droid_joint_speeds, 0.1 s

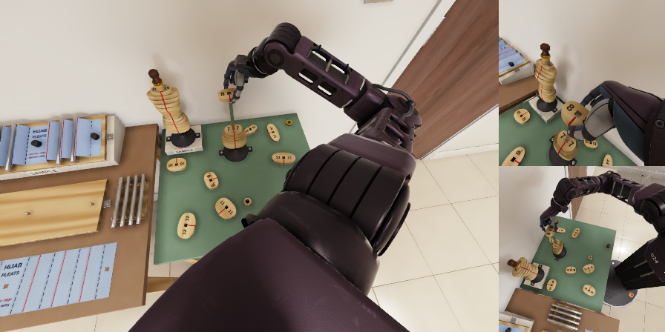R joints -15 65 27 120 65 -68 49, 429 -359 292, 16 39 -91, 92 -39 -1, 25, tips 13 13 104, 13 64 105, 5 37 53, -8 36 47, -19 35 42. Torso joints 716. Base. Head -49 61. Camera 93 -53 680, 32 -37 -87, -76 -65 0

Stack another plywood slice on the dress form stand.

[-0.02, -0.09, -0.12, -0.06, -0.11, 0.12, -0.07, 0.88, 0.000, 0.000, 0.000, 0.000, 0.000, 0.000, 0.000, 0.000, 0.000, 0.000, 0.000, 0.000, 0.000, 0.000, 0.000, 0.000, 0.000, 0.000, 0.00, 0.00, 0.00]
